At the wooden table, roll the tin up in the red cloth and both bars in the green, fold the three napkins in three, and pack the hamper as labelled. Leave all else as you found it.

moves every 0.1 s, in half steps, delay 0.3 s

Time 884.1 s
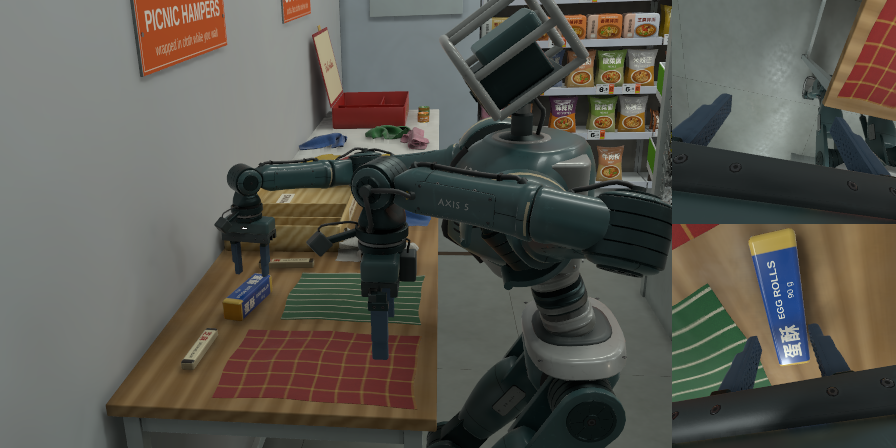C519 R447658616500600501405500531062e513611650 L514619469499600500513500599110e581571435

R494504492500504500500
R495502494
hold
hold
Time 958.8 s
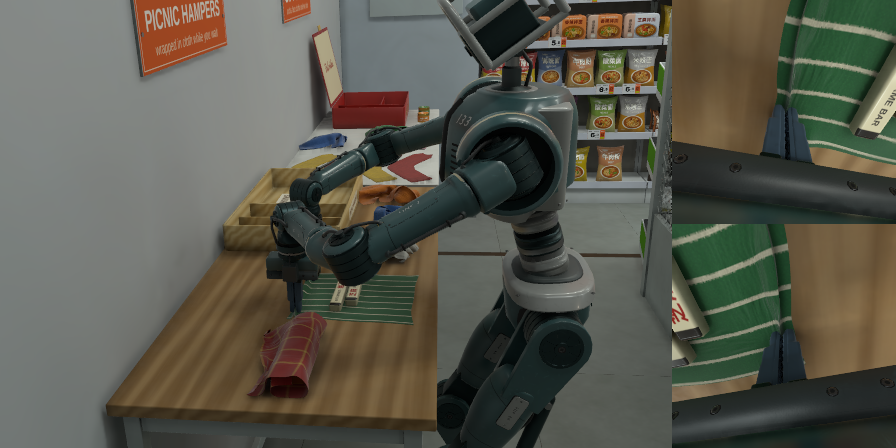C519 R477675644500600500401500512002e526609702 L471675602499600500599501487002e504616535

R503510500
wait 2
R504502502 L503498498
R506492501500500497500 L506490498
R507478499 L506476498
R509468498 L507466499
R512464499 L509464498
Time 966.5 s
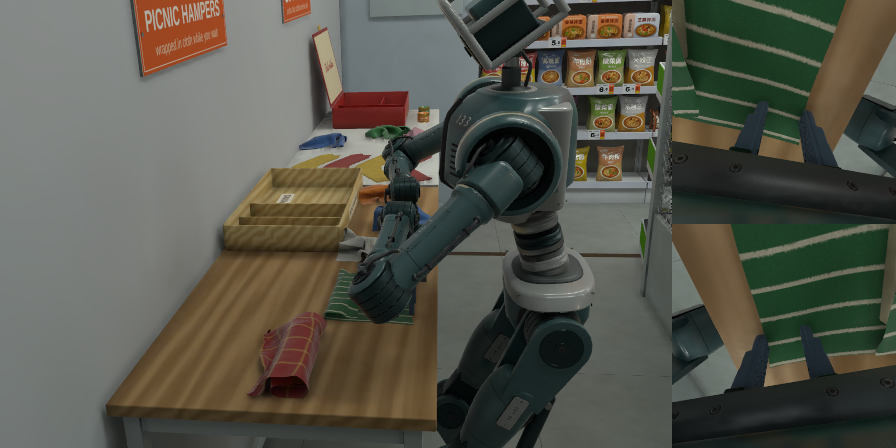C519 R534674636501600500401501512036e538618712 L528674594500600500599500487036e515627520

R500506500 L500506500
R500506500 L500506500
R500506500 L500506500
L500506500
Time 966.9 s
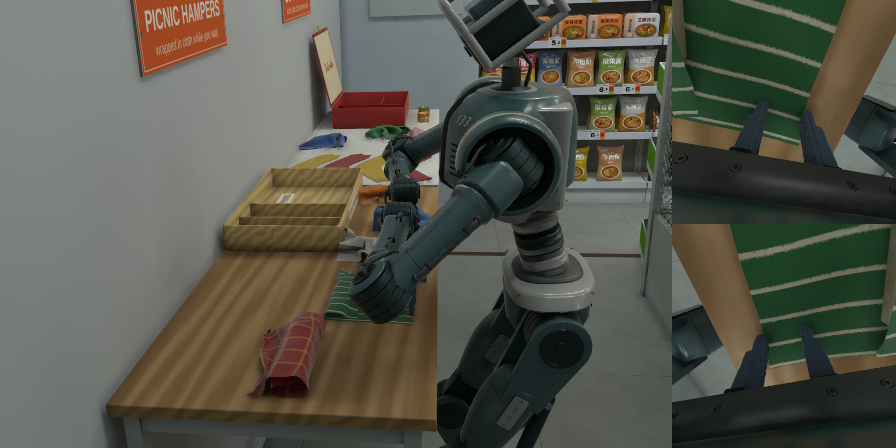C519 R534675636501600500401501512036e539618711 L528675594500600500599500487036e515627520

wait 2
R500504500499500498490 L500504500500498500490
R500504500499500498490 L500504500500498500490
R501506502502500499490 L500504500500500500490
R501504502502500499490 L499504498500500500490
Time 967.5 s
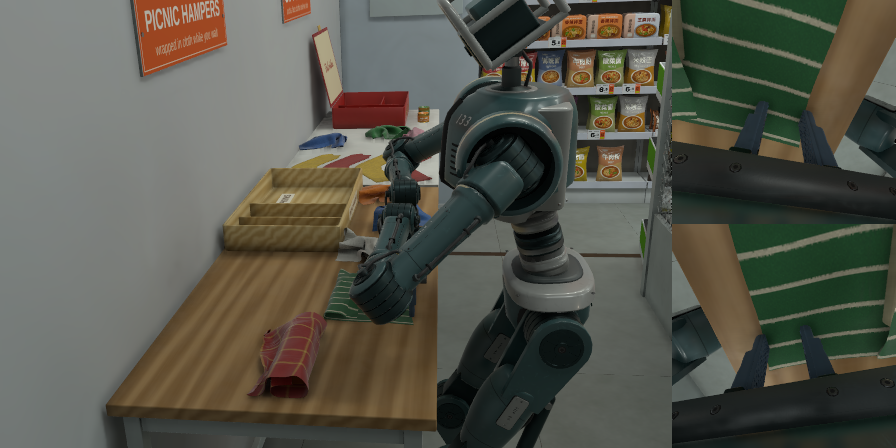C519 R534676636500600500401500512035e539618712 L528675594500600500599500487035e515627520

R503504500500500497490 L499504498500500500490
R503506500499500498492 L497504500500500500491
R503506500499500498493 L498506501500500500492
hold
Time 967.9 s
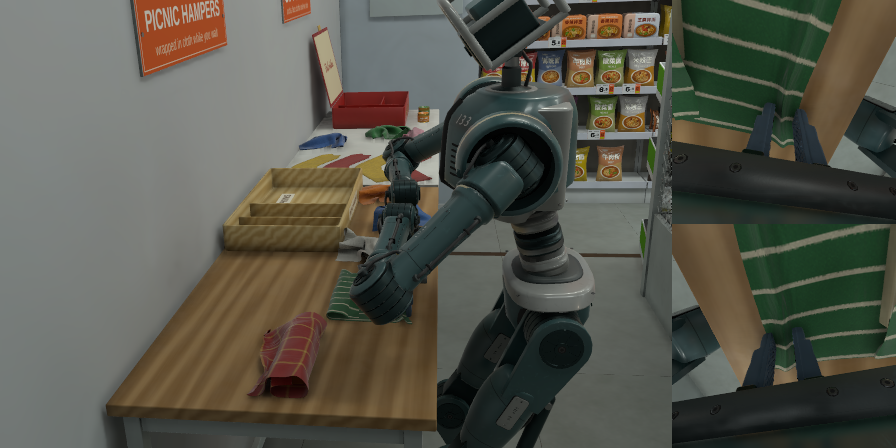C519 R534676636500600500401500512015e539618711 L528675594500600500599500488016e515627520

R501504502502500499495 L500504500500500500495
hold
hold
R501506502
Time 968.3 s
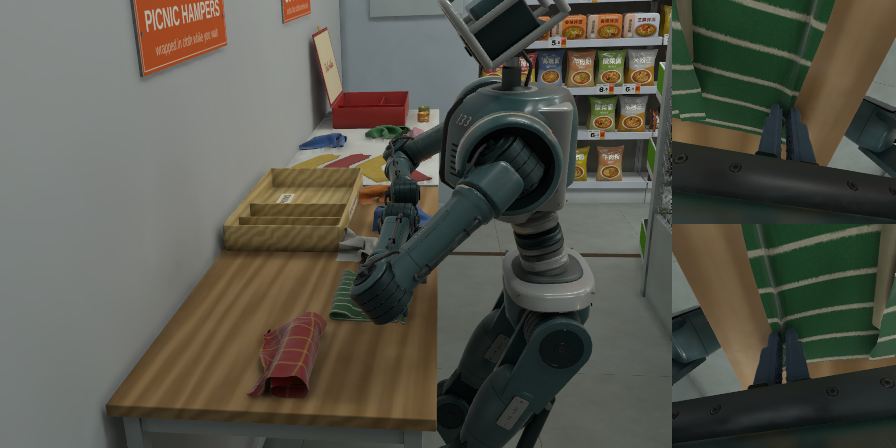C519 R534676636500600500401500512002e539618711 L528675594500600500599500488003e515627520

L500506500
hold
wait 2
R501504502 L500504500
hold
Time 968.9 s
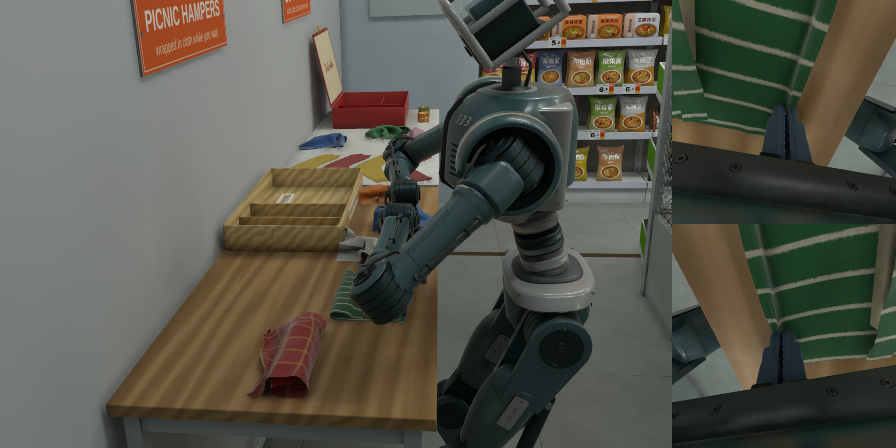C519 R534676636500600500401500512002e539618711 L528675594500600500599500488002e515627520

hold
R501496502 L499496498
R501486502499502498500 L499486498
R498470501 L497472500
R496462501 L496462501
R491460502501500502500 L493460501498500501500
R487462503 L487460500
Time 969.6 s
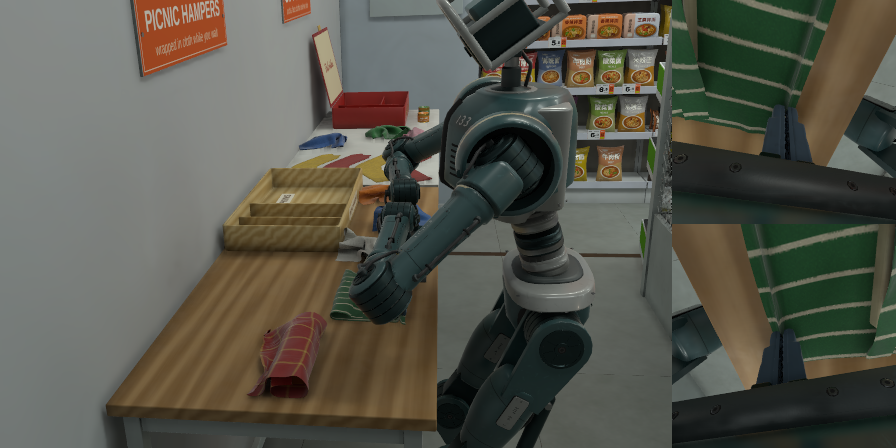C519 R534674636501600499401501513002e538617712 L527674594500600500599500488002e515626520

R482462504 L483462501e478468507
R480464503 L480464503e471456505
R477468506 L477468503e477462503
R474470505 L472470504
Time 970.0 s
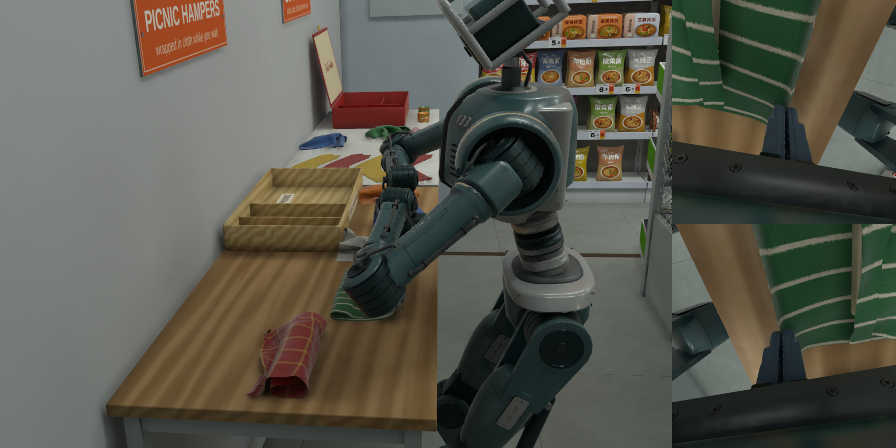C519 R532665636500600500401500513002e536613712 L526665594500600500599500488002e511622522

R470474504 L468474502
R465476504 L467478503e484468500
R464480506 L464480503e482458499
R462482507 L462482504e485464504
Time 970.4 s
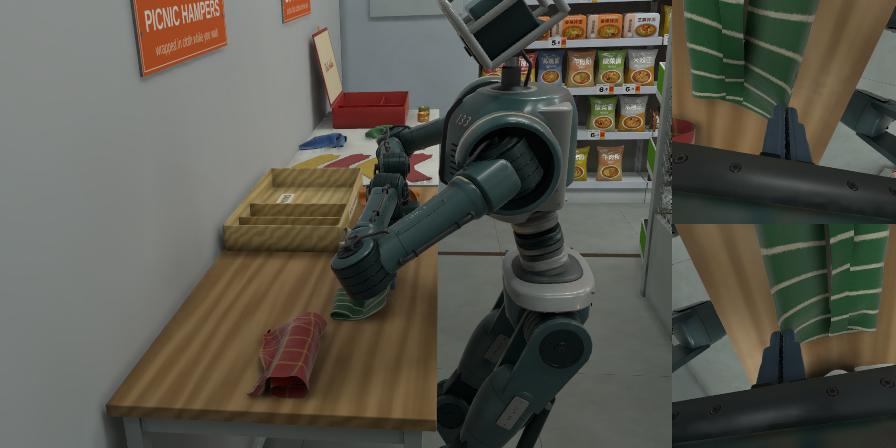C519 R526658637501600500401501513002e534609712 L519657595500600500599500488002e507615522

R462486507 L461486505
R459490507 L458490505
R459496507 L458496505
R458500505 L458500505
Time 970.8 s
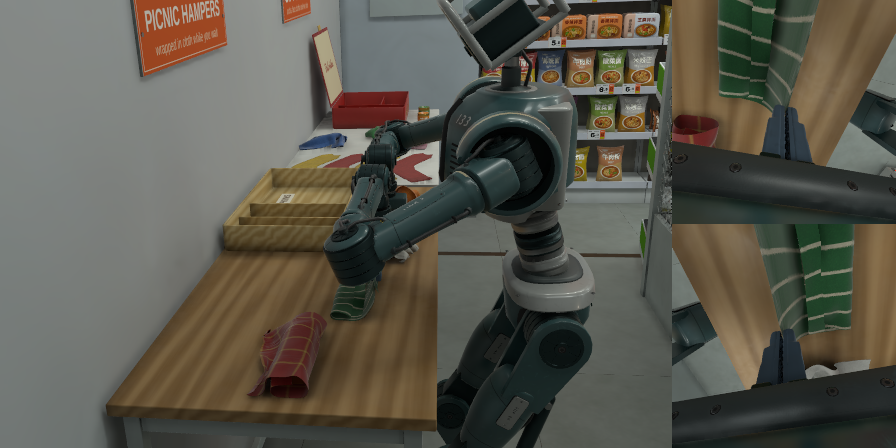C519 R519654638501600500401501513002e533606712 L513654596500600500599500488002e504609522

R459504507 L460504504498500501500
R459508507 L460508504
R461514505 L461514505
R461520505 L461518505
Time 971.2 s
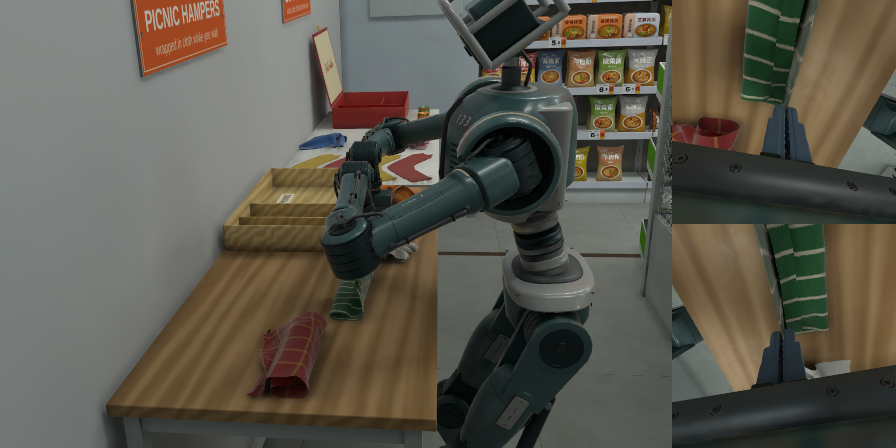C519 R511653639501600500401501513002e532605712 L504653597500600500599500488002e503607523

R467524506 L465524504
R469528506 L470528504
R472532504 L474532503
R477534503 L477534503
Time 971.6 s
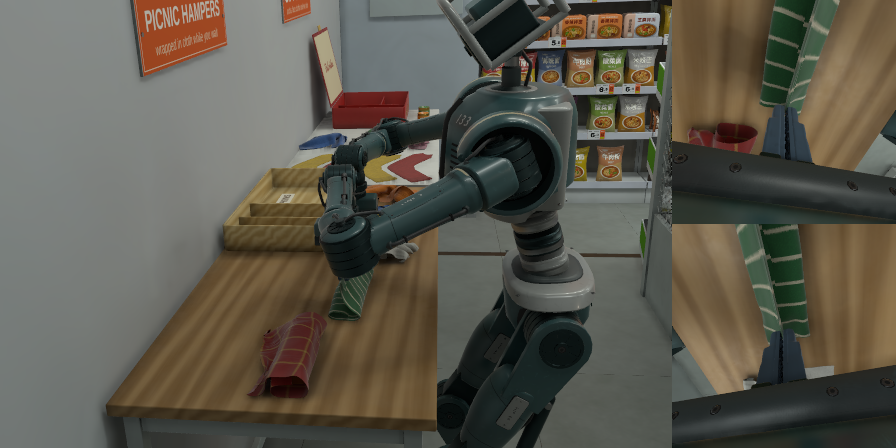C519 R503656641501600500401501513002e531606711 L496656598500600500599500488002e503608524

R481536502 L480536503
R485538504 L484536502
R487536503 L487534503
R490530503 L490532503
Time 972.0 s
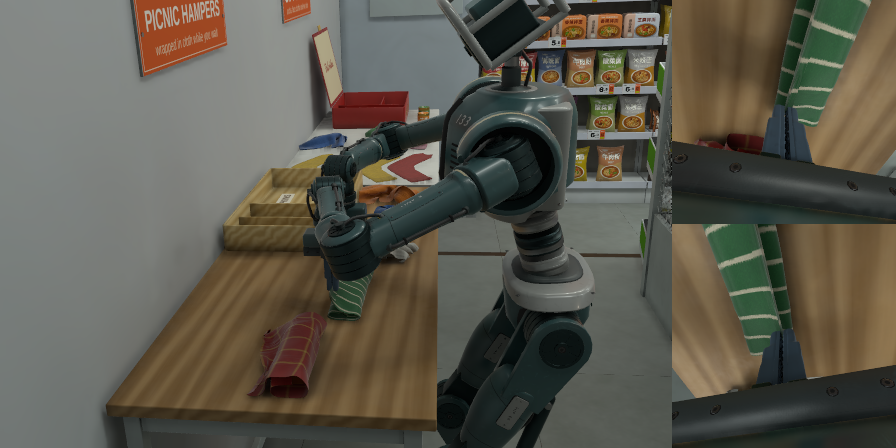C519 R497663641501600500401501513002e531608709 L491663599500600500599500488002e504610525

R493522501 L491524502
R496516501 L494516499
R497508500 L497508500
hold
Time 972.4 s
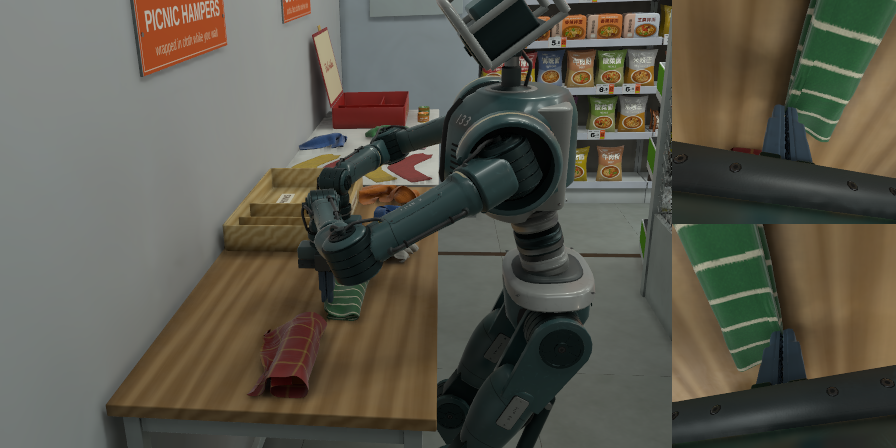C519 R495670642501600500401501513002e531611708 L488670599500600500599500488002e504613527

hold
hold
hold
hold
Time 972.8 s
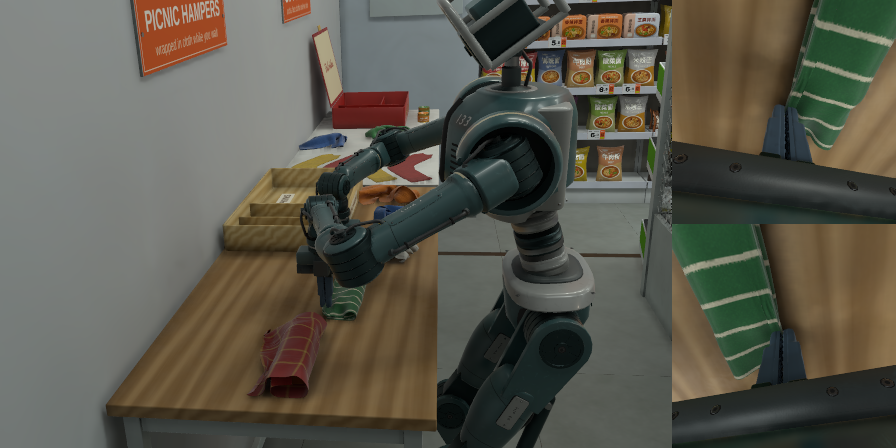C519 R494671642501600500401501513002e531611708 L488671599500600500599500488002e505613527

hold
hold
R495500504498500501510 L496500501500500500510
R492500503 L493500501
R494502502500500500500 L493500501
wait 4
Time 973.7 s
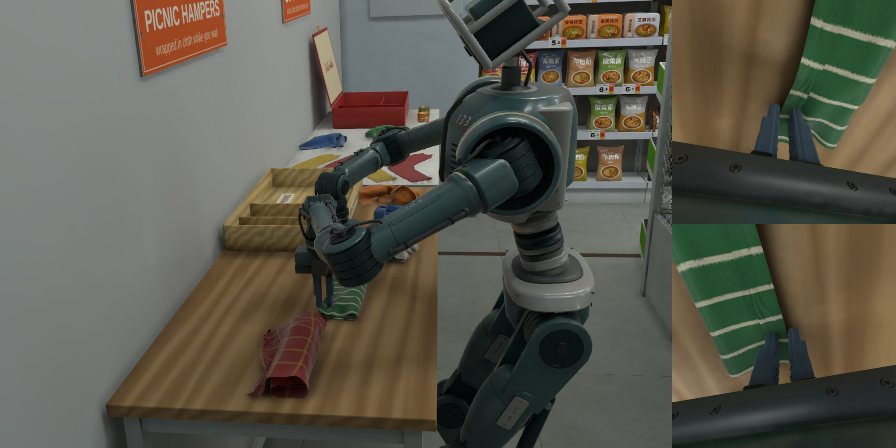C519 R493672642501600500401501513012e531611708 L486671599500600500599500488012e504613527

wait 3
R498504501 L498504501
R496508501 L497508500
R494512499 L494512499
R493514501 L493514501
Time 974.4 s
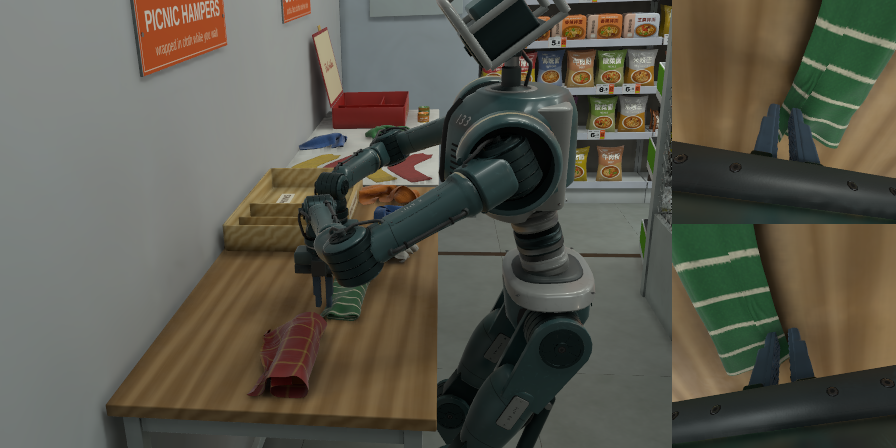C519 R493672642501600500401501513012e531611708 L486671599500600500599500488012e504613527

R490512503 L490514503
R487510503 L487510503
R486506501 L486506501
R484502502 L483502501
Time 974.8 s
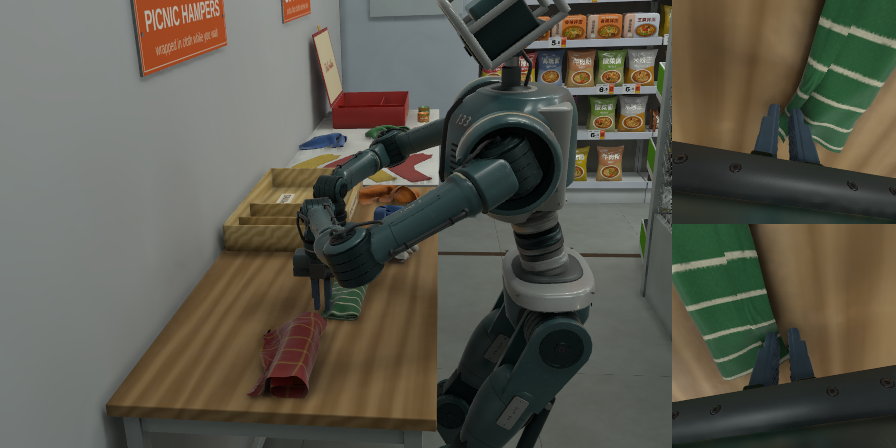C519 R492674642501600500401501513012e531612707 L485674600500600500599500488012e505614528

R481500502 L481500502
R481500502 L481500502
R483500501 L481500502
R481498502 L482500504
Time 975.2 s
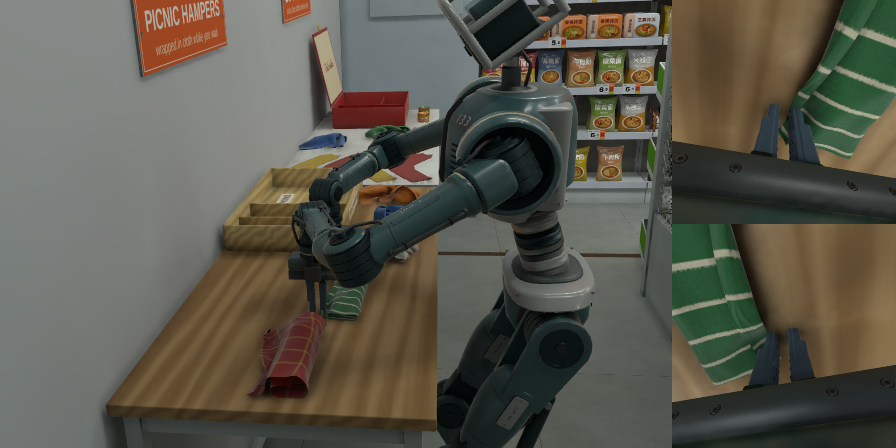C519 R489675643501600500401501513012e530612706 L482675600500600500599500488012e504614529

R484496502e492490496 L484496502
R487492503 L488492501
R491488502 L492486499
R494484502 L494484499
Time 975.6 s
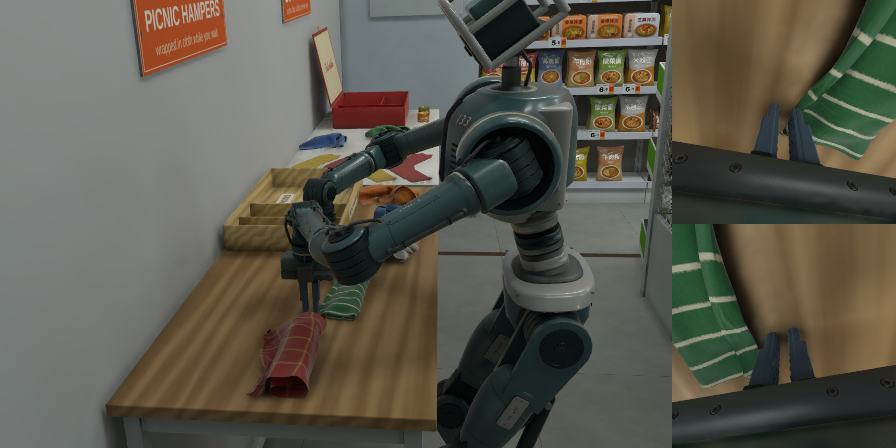C519 R485675643501600500401501513012e529611705 L478675601500600500599500488012e504613531

R496482501 L494484499
R496482501 L496484501
R497484502 L496482501
R497484502 L497482500
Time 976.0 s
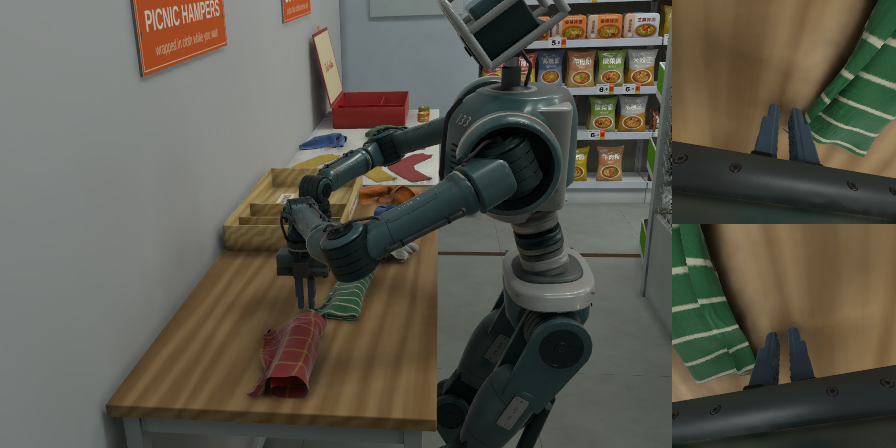C519 R483672644501600500401501513012e528609705 L477672601500600500599500488012e503612531

R496484501 L496484498
R496482501 L496484498
R496482501 L494484499
R496484501 L496484501e494484499
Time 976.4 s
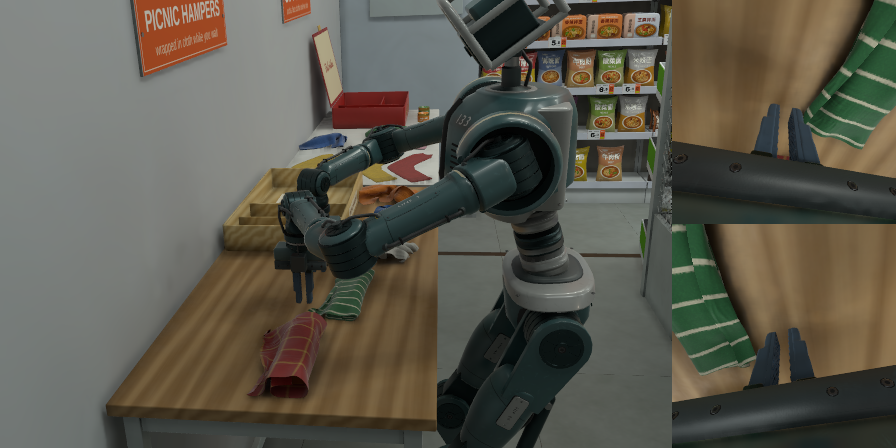C519 R482669644501600500401501513012e527608705 L476668601500600500599500488012e502610531

R496486501 L496484501
R497488502 L497486500
R498490501 L497490500
R498492501 L497494500
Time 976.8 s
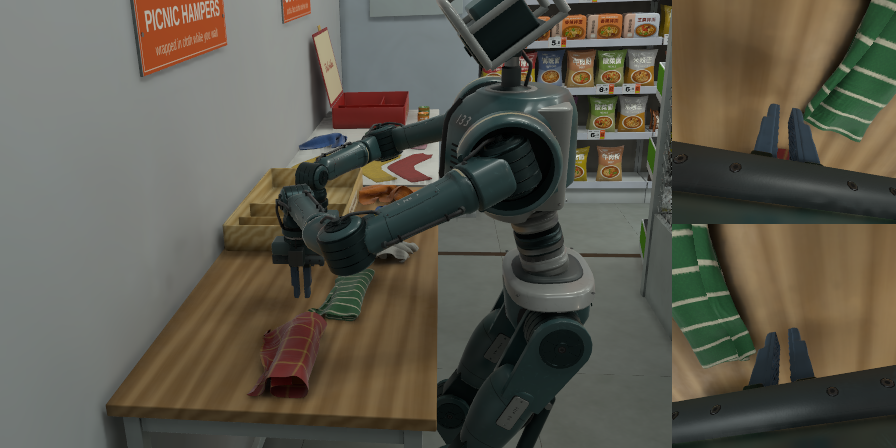C519 R482665644501600500401501513012e527607705 L475665601500600500599500488012e501608531

hold
L500498500
hold
hold
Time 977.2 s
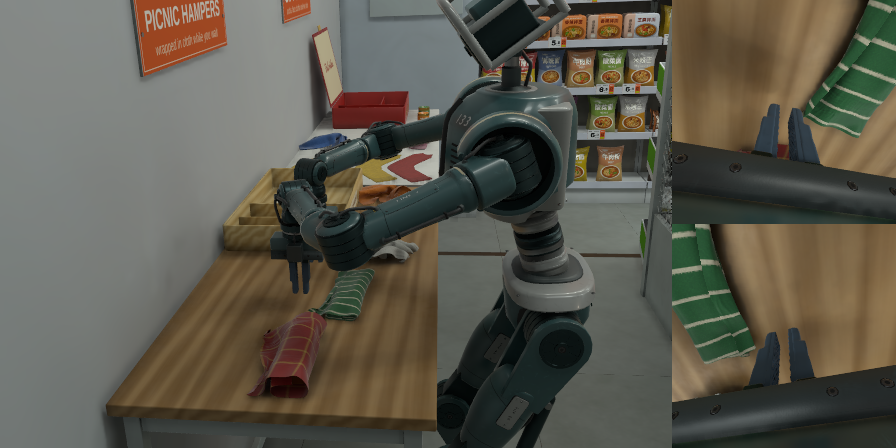C519 R481663644501600500401501513012e526606705 L474663600500600500599500488012e501607531

R506502498501500502500
R513504497501500504500
R520508497501500507500
R525508496501500507500
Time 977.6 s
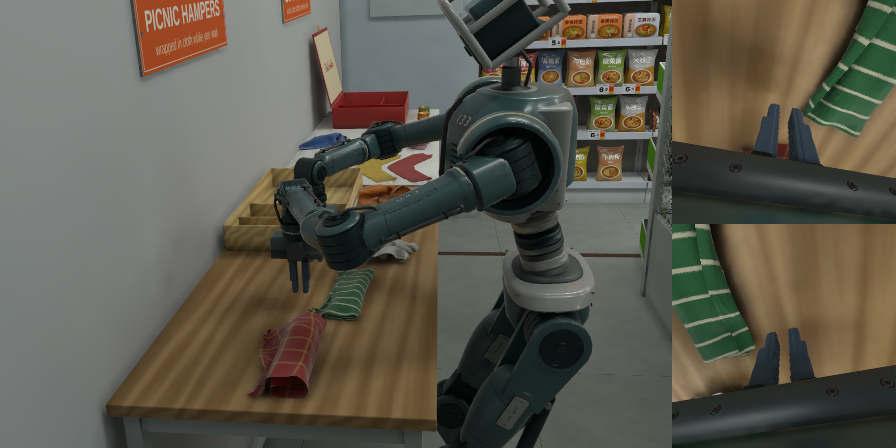C519 R481663644501600500401501513012e527606705 L474663600500600500599500488012e501607531

R525508493501500507500
R526508495501500507500
R526510495502500509500
R526510495502500509500
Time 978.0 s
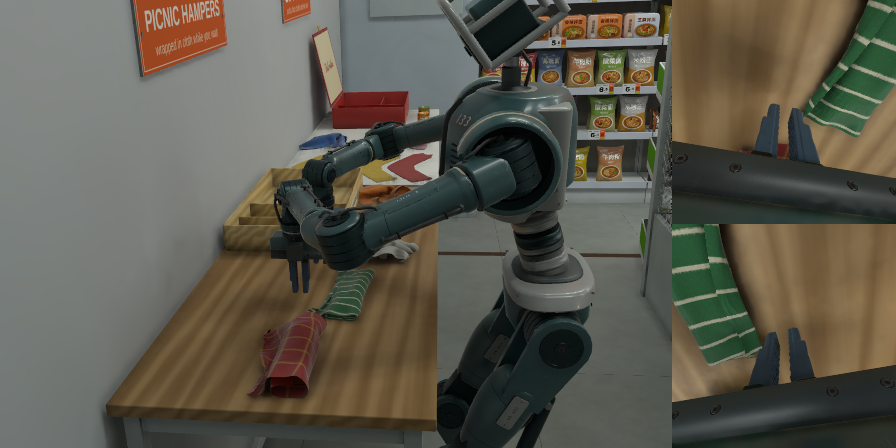C519 R485664644496600500401496513012e529607708 L474663600500600500599500488012e501607531

R526512495501500507500
R522516495501500507500
R518520496
R512524496501498504500
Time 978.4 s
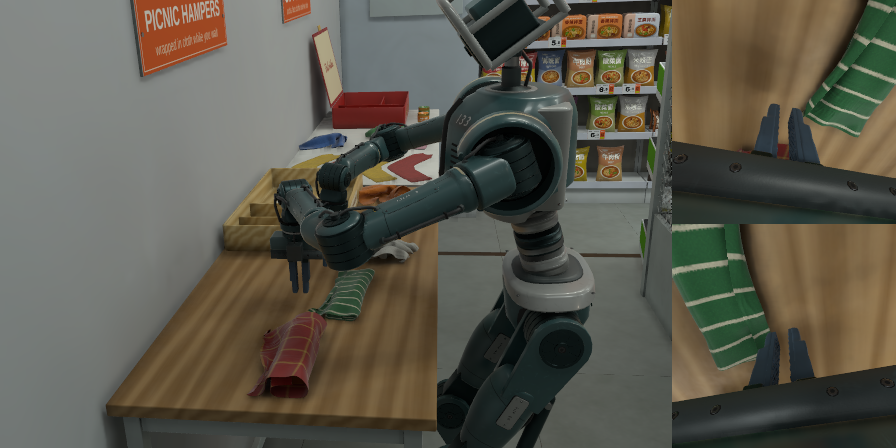C519 R491666642490599501401489513012e531609709 L474663600500600500599500488012e501607531

R506526498
R503524500500500500500
R498518501
R500512500
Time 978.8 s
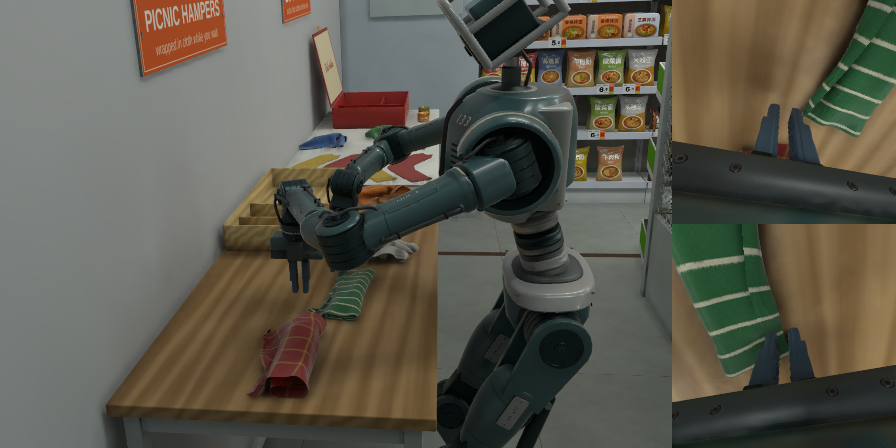C519 R494671642486599502402486512012e533611710 L474663600500600500599500488012e501607531

R500506500
hold
hold
hold
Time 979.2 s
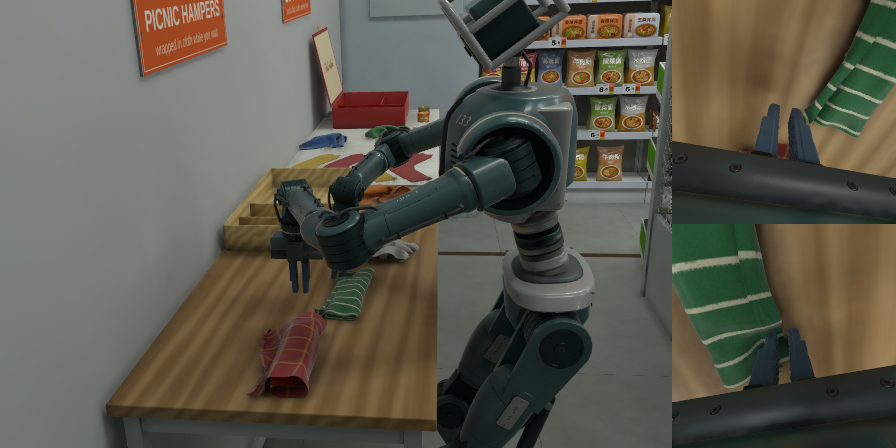C519 R494674642486599502402486512011e533612709 L474663600500600500599500488012e501607531

R496502501
R491502502
R486502501
R483502501
R483502501
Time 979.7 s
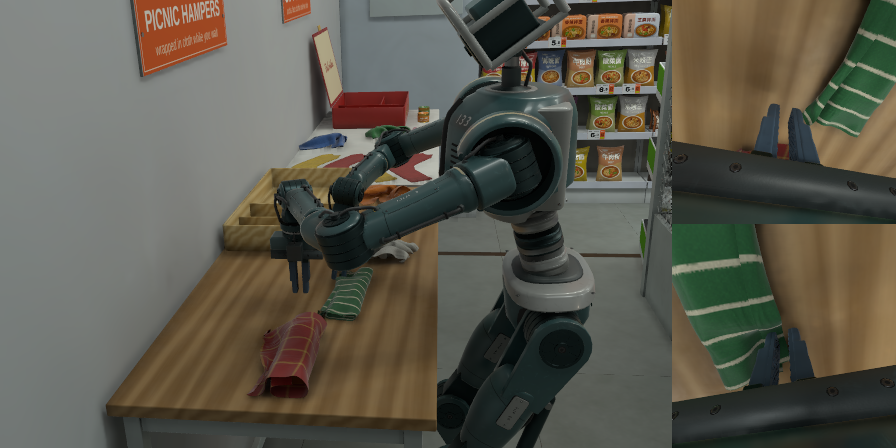C519 R494674642486599502402486512012e533612709 L474663600500600500599500488012e501607531

R482502504
R481502502
R481502502
R481502502e492492496
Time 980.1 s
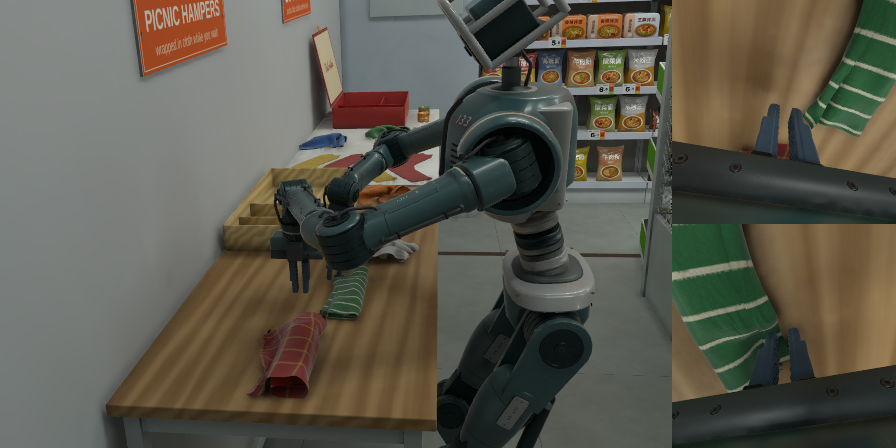C519 R490674642486599502402486512012e532612708 L474663600500600500599500488012e501607531

R481502502
R481500502
R484498502
R485494504500500497500
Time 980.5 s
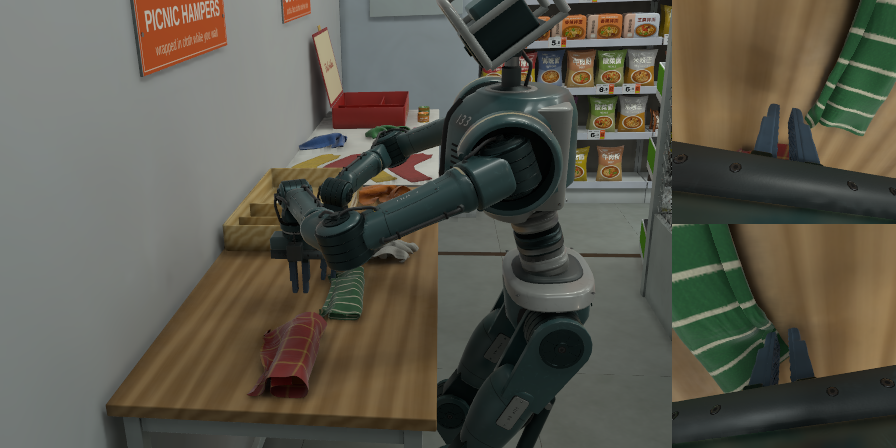C519 R487675643486599502402486512012e531611707 L474663600500600500599500488012e501607531

R488490501499500496500
R490486500499500493500
R493484501499500493500
R493484501499500493500
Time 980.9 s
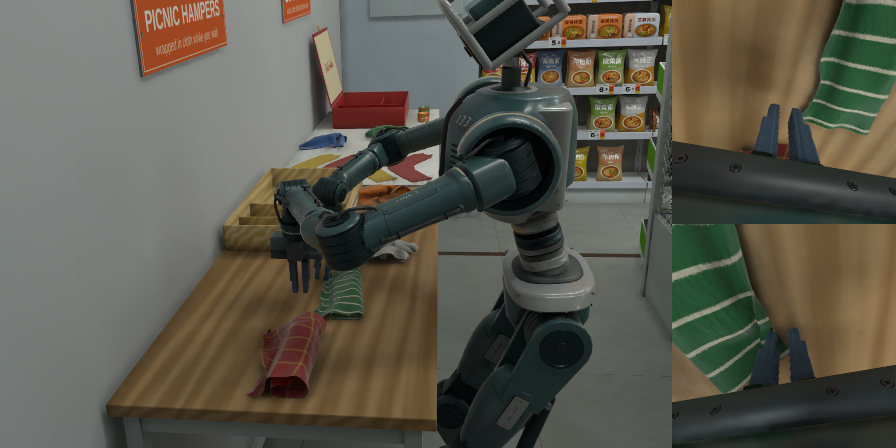C519 R483674643488599502402488512012e529610706 L474663600500600500599500488012e501607531

R493486501499500493500
R491486502499500493500
R491486502499500493500
R493486501498500494500
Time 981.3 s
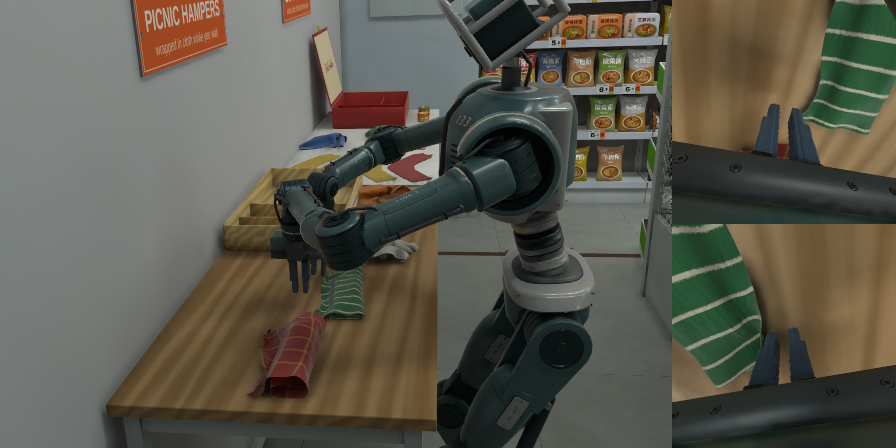C519 R482671643493600501401493512012e528609705 L474663600500600500599500488012e501607531

R494488502498500494500
R496492501499500496500
R497496500500500497500
R497498500
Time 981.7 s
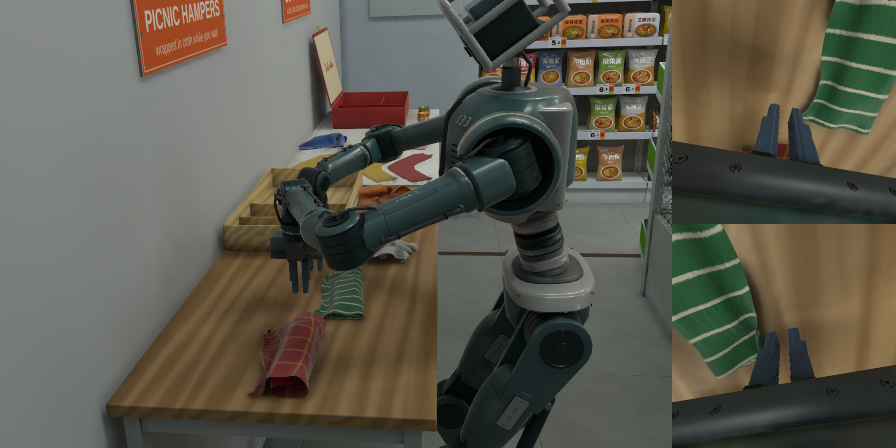C519 R480667644498600500401498512012e526607704 L474663600500600500599500488012e501607531

hold
hold
hold
R506490508500500500520 L512492506500500500520
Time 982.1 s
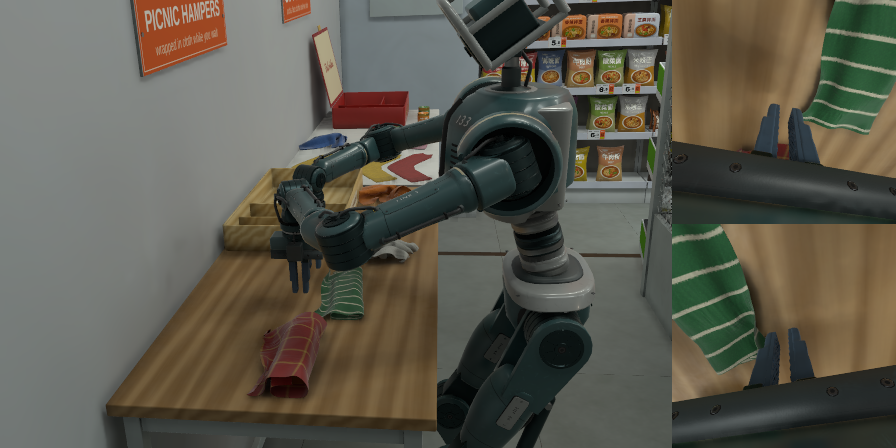C519 R479667644500600500401500512012e526607704 L474663600500600500599500488012e501607531

R511480517 L524482511
R517470528 L539470520
R520466535 L547466524
R524466540 L554468529
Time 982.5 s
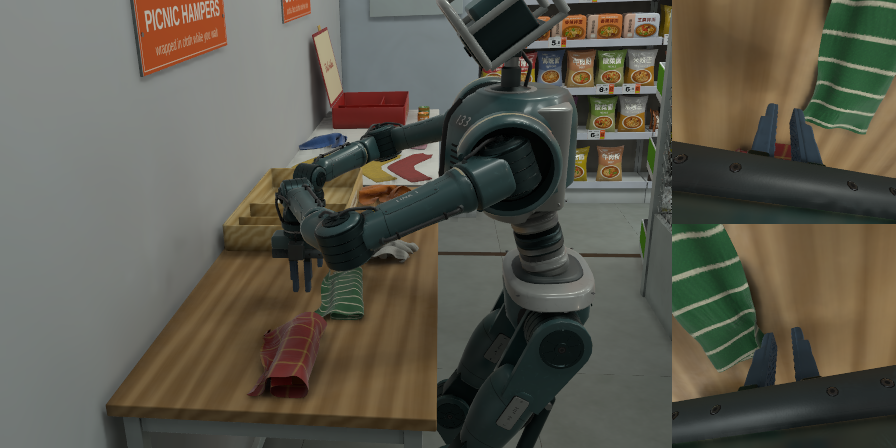C519 R481665645500600500401500512027e527606706 L477661602500600500599500488024e501607531

R529474543 L555472531
R533482545 L558478531
R533490545 L559484533
R534496547 L560490534
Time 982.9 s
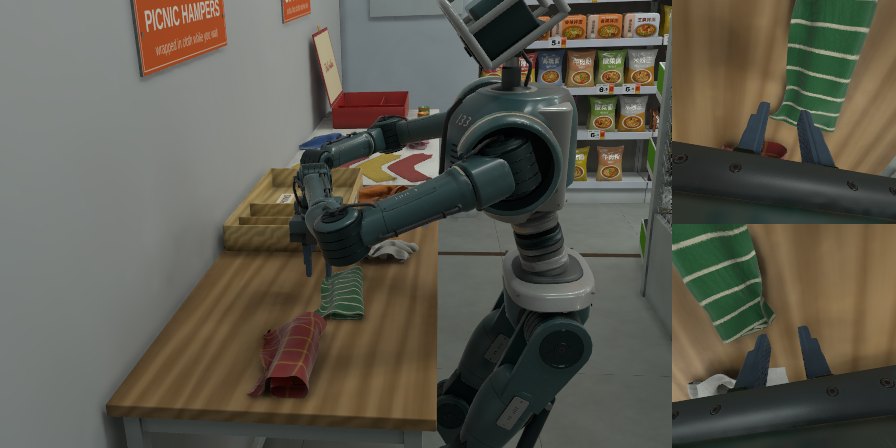C519 R486658653499600500401499512032e532603713 L487654607500600500599500488032e500606534

R534498547 L560492534
R531500542 L555494531
R526500536 L547496527
R520500528 L535498518
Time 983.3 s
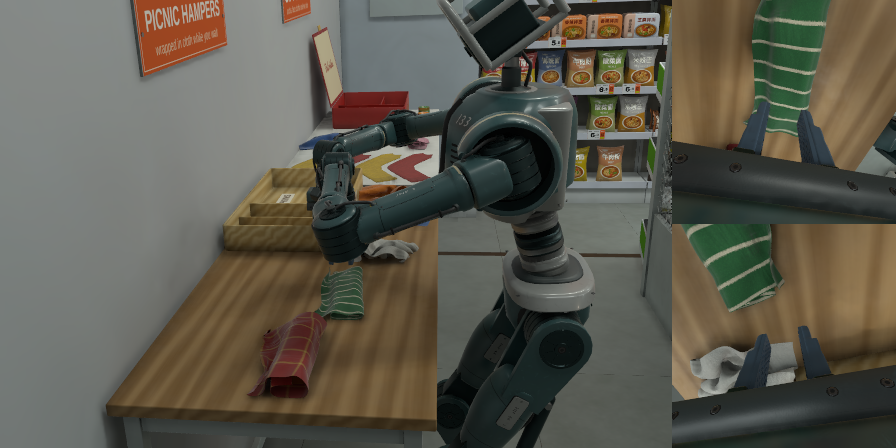C519 R493657663500600500401500512032e541601722 L500652614500600500599500488032e499607540

R515500519 L526498513
R507500509 L513498507
hold
hold
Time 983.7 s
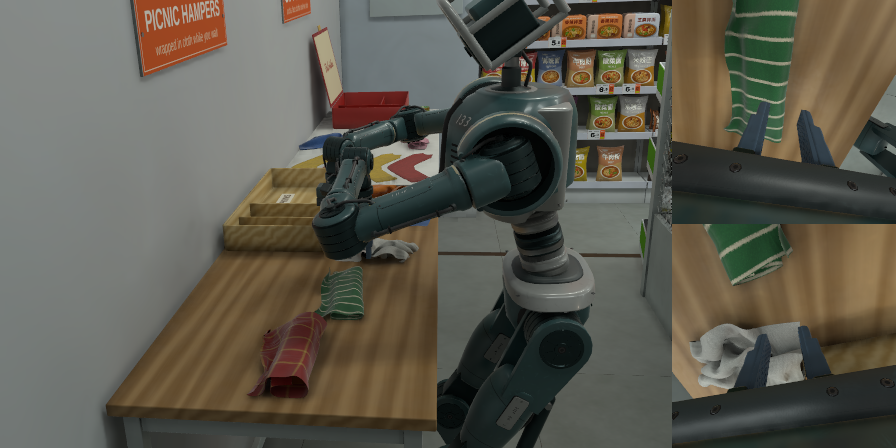C519 R497657669500600500401500512032e547600726 L508651619500600500599500488032e499608545

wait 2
R499500498 L499500498 B500499500
R499500496 L498500497 B500498500
R498500494 L498500494 B499497500
R497500492 L498500491 B499496500
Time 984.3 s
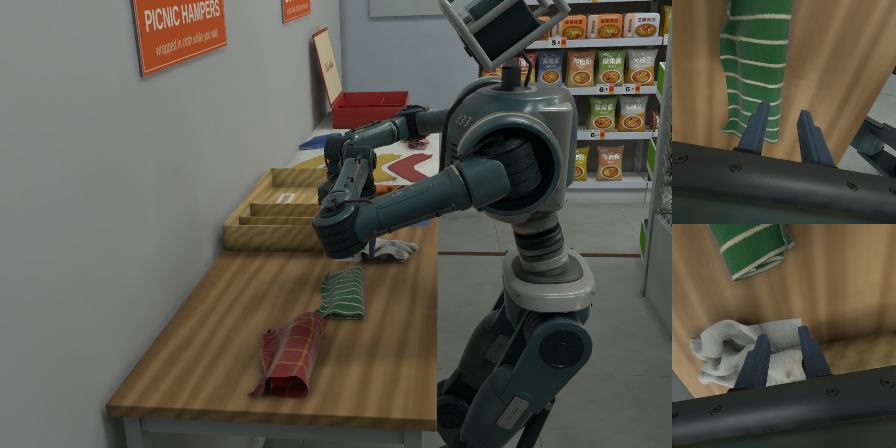C519 R497657670500600500401500512032e548600727 L508651619500600500599500488032e499608546

R497500490 L497500490 B499495500
R496500488 L496500488 B499494500
R496502488e485494491 L496500488 B498493500
R496500485e485494491 L496500485 B498492500
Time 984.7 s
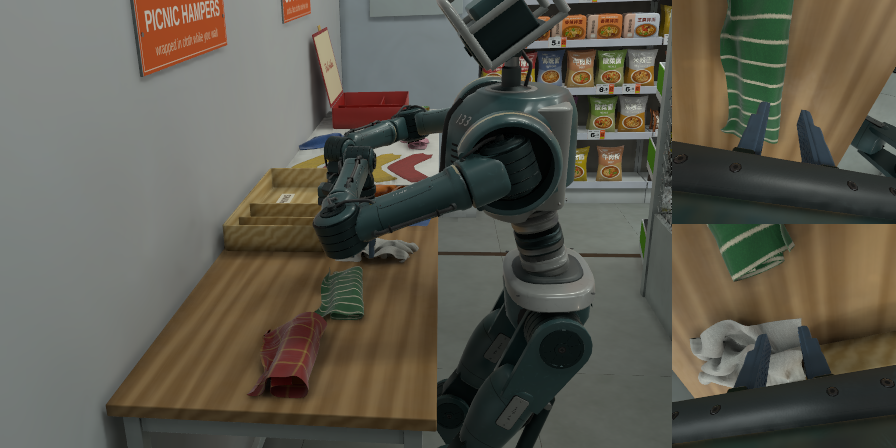C519 R497657669500600500401500512032e547600727 L508651619500600500599500488032e500608546

R495500481 L494500482 B498491500
R492500481 L492500481 B498491500
R492500481 L492500481 B498490500
R493500478 L493500478 B498489500
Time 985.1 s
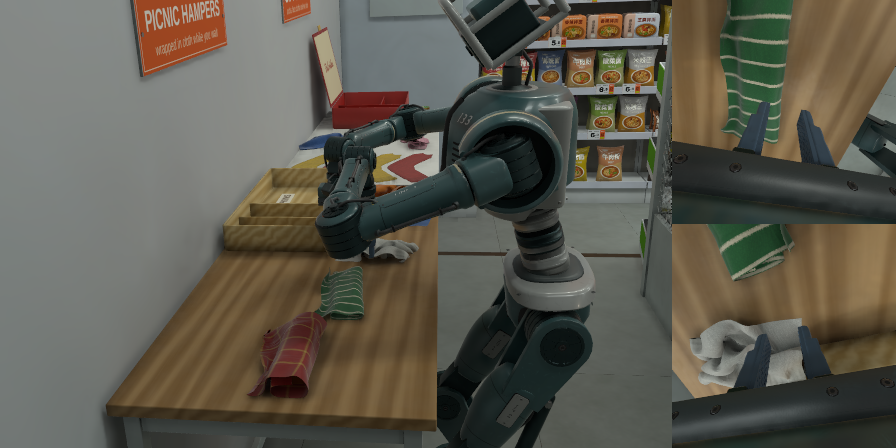C519 R497657669500600500401500512032e545600729 L508651619500600500599500488032e501608546

R493500478 L493500478 B498488500
R491500476 L491500476 B497487500
R492500473 L492500473 B497486500
R490500472 L490500472 B497486500
